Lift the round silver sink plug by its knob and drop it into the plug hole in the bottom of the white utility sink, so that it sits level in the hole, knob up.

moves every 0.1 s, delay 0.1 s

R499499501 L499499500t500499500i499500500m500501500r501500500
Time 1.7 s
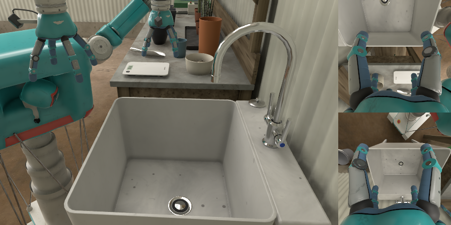C531 R440557389500600500574500568126t500427623i572500623m500572623r428500623e377515355 L494567462500600501426500433126t500573623i573500623m500427623r427500623e481533531

L499501504500500499500t500491500i491500500m500509500r509500500e499503504
L499505510500501498500t500488500i488500500m500512500r512500500e495505510
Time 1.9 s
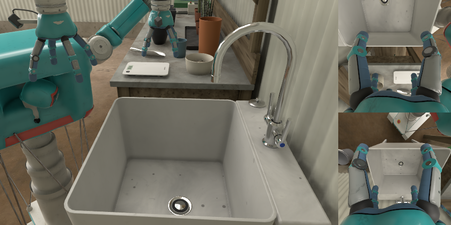C531 R440557389499600500574500568126t500427623i572500623m500572623r428500623e377515355 L493567462500600501426500433126t500572623i572500623m500428623r428500623e481533531

R500498500 L499510517500502496500t500489500i489500500m500511500r511500500e479497518
L500515525499502493500t500492500i489500500m500511500r511500500
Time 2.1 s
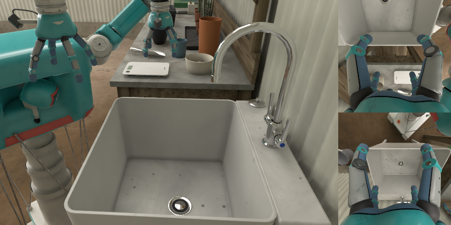C531 R440557389499600500574500568126t500427623i572500623m500572623r428500623e377515355 L494569465502600501425502434113t500563623i563500624m500437624r437500624e480534532

L505520531499502491500t500494500i489500500m500511500r511500500
L515524535498503488500t500495500i489500500m500511500r511500500e455503527
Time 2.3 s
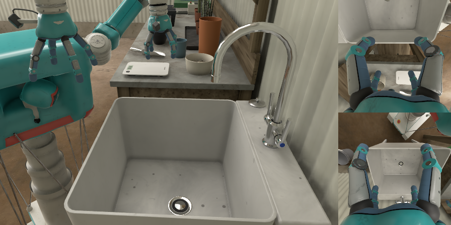C531 R440557389499600500574500567126t500427623i572500623m500572623r428500623e377515355 L494573471508600500424506435102t500558624i558500624m500443624r443500624e471531538

L526526533498504486500t500495500i489500500m500511500r511500500e471517525
L537524526498504486500t500494500i489500500m500511500r511500500e486519518
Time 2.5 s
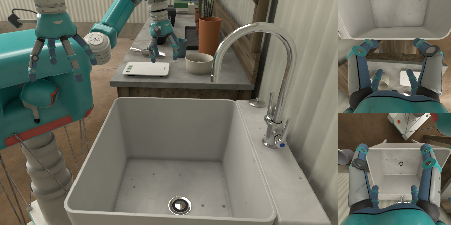C531 R440557389499600500574500568126t500427623i572500623m500572623r428500623e377515355 L498579478517598497423512437093t500555624i551500623m500449623r449500623e461531544

L545520516499504486500t500492500i489500500m500511500r511500500e497511508
L550516507499503487500t500491500i488500500m500512500r512500500
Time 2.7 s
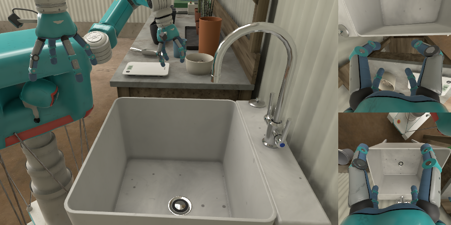C531 R440557389500600500574500568126t500427623i572500623m500572623r428500623e377515355 L507584483527596495423519439083t500552624i545500624m500455624r455500624e458536548

L552513500499502490500t500491500i488500500m500512500r512500500
L553510495499501494500t500492500i493500500m500507500r507500500
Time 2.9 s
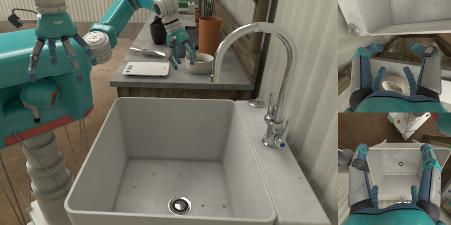C531 R440557389500600500574500568126t500427623i572500623m500572623r428500623e377515355 L519587484536593493423525441071t500546624i538500624m500462624r462500624e459537548

L552508491t500489500i494500500m500506500r506500500
L552507488t500488500i496500500m500504500r504500500
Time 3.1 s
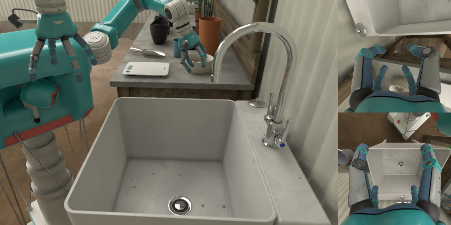C531 R440557389500600500574500567126t500427623i572500623m500572623r428500623e377515355 L530589482538592492424527441061t500541624i533500624m500467624r467500624e465537546

L552507486t500494498i489500497m500511497r511500497
L551508485t500497500i498500500m500502500r502500500
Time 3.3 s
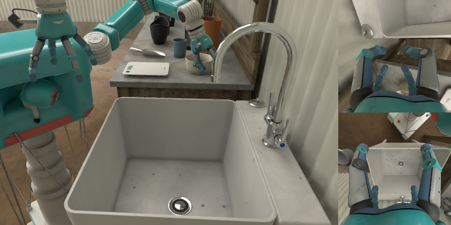C531 R440557389500600500574500567126t500427623i572500623m500572623r428500623e377515355 L542591480538592493424527441051t500533624i531500624m500469624r469500624e474539541

L549508484t500497500
L546509484
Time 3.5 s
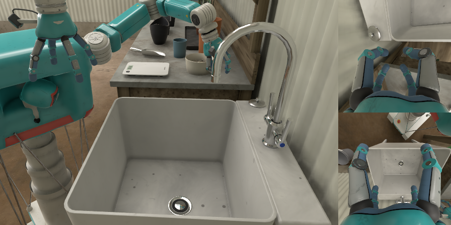C531 R440557389500600500574500568126t500427623i572500623m500572623r428500623e377515355 L553593476538592493424527441046t500532623i527500623m500473623r473500623e483542536

L541510484i502500500m500498500r498500500
L535511486
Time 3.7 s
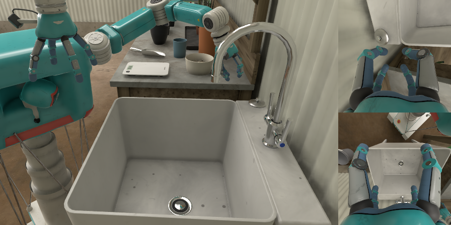C531 R440557389500600500574500568126t500427623i572500623m500572623r428500623e377515355 L563595472538592493424527441045t500530623i529500623m500471623r471500623e491546530

R499499501 L528512489
L522512491
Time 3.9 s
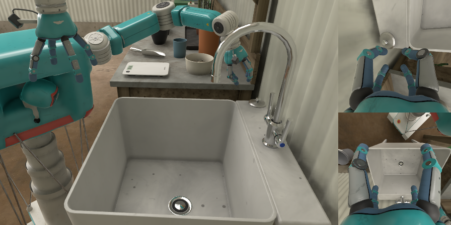C531 R440557389500600500574500568126t500427623i572500623m500572623r428500623e377515355 L571598469538592493424527441046t500530623i529500623m500471623r471500623e497551524

L516511493
L510509496
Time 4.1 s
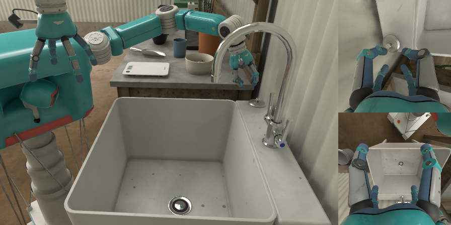C531 R440557389500600500574500567126t500427623i572500623m500572623r428500623e377515355 L575601467539592493424527441046t500529623i530500623m500470623r470500623e500553520

L505506499500500500500
L502502500
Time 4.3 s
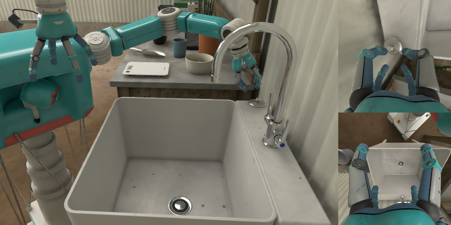C531 R440557389499600500574500568126t500427623i572500623m500572623r428500623e377515355 L577603467539592493424527441046t500529623i530500623m500470623r470500623e502555518

hold
hold
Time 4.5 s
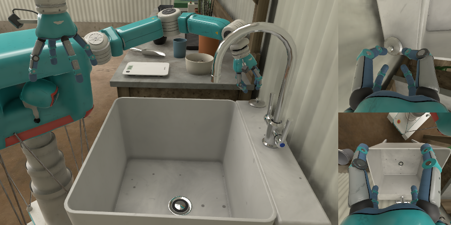C531 R440557389499600500574500568126t500427623i572500623m500572623r428500623e377515355 L578604467539592493424527441046t500529623i530500623m500470623r470500623e502556518

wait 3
L499497501
hold
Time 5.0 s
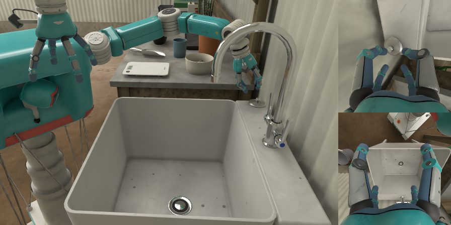C531 R440557389499600500574500568126t500427623i572500623m500572623r428500623e377515355 L578604467539592493424527441046t500529623i530500623m500470623r470500623e502556518

hold
hold
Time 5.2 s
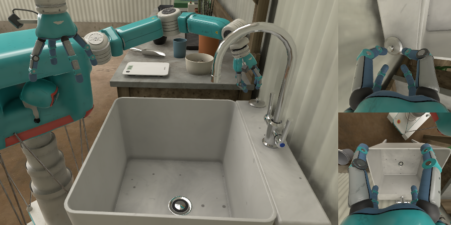C531 R440557389499600500574500568126t500427623i572500623m500572623r428500623e377515355 L577603467539592493424527441046t500529623i530500623m500470623r470500623e502555518

L505504500t500495500i495500500m500505500r505500500
L511509499
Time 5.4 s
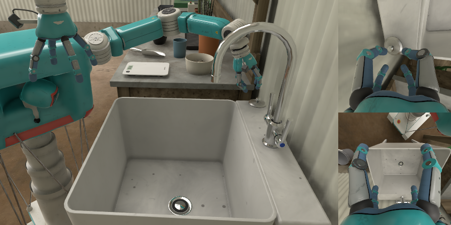C531 R440557389499600500574500568126t500427623i572500623m500572623r428500623e377515355 L578604467539592492424527441046t500529623i530500623m500470623r470500623e502555518

L514515499t500495500r505500500
L515518499t500498500
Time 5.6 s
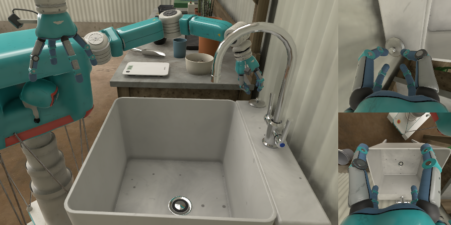C531 R440557389499600500574500568126t500427623i572500623m500572623r428500623e377515355 L581606466539592492424527441038t500525623i526500623m500474623r474500623e503557516

L513517499t500496498i494500498m500506498r506500498
L510515499t500498500i497500500m500503500r503500500
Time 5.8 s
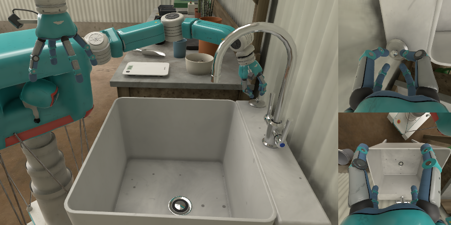C531 R440557389499600500574500568126t500427623i572500623m500572623r428500623e377515355 L584611466539592492424527441036t500524623i525500623m500475623r476500623e505559513

L506512500t500497499i496500499m500504499r504500499
L503508500t500496499i495500498m500505498r505500498
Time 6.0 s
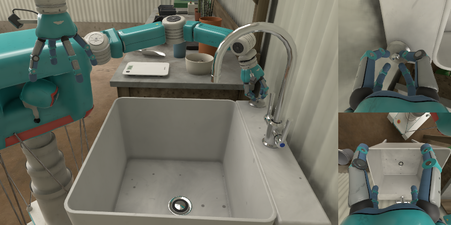C531 R440557389499600500574500568126t500427623i572500623m500572623r428500623e377515355 L586614466539592493424527441031t500522623i522500622m500478622r478500622e506561511

L501504500t500499500i499500500m500501500r501500500
L499502500t500502501i502500501m500498501r498500501
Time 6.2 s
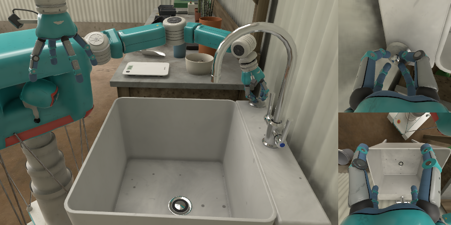C531 R440557389499600500574500568126t500427623i572500623m500572623r428500623e377515355 L587616466539592493424527441026t500520622i520500621m500480621r481500621e506563511

Li503500502m500497502
Lt500502501
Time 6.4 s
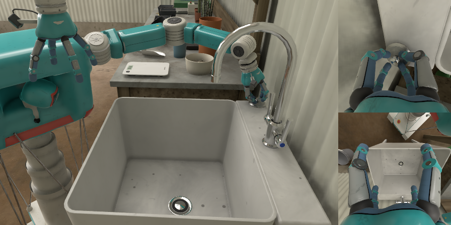C531 R440557389499600500574500568126t500427623i572500623m500572623r428500623e377515355 L587616466539592493424527441028t500521622i521500622m500479622r479500622e506563511

Lt500497501i497500501m500503501r503500501
Li495500500m500505500
L500500501t500496500r505500500
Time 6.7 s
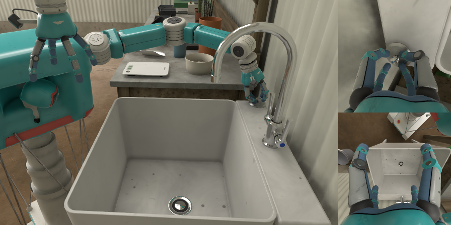C531 R440557389499600500574500568126t500427623i572500623m500572623r428500623e377515355 L587616466539592492424527441029t500521623i522500623m500478623r479500623e506563511

L500500501t500494500i494500500m500506500r506500500
Li495500500m500505500r506500500
